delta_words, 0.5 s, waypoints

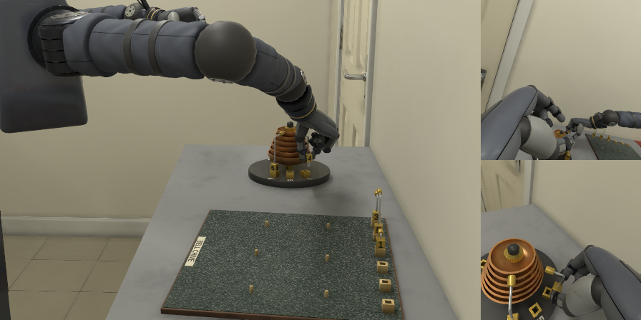R 149 419 1447, -15 94 30, 89 0 45, 2, tips 15 35 124, 16 58 125, 7 45 63, -10 42 56, -22 42 51. L -112 181 1672, 31 36 -88, -93 33 -19, 11, tips 15 -28 124, 15 -65 126, 6 -43 74, -10 -40 67, -21 -39 59. Base. Camera 491, 0 29 96, 100 0 0

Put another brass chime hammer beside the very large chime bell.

R left 5 down 9 away 9 tipaway 0 close 2t501513496i502487495m500500500r500501500l501499500 L near 1 open 1t500500500i500500500m500500500r500500500l500500500 B500500500
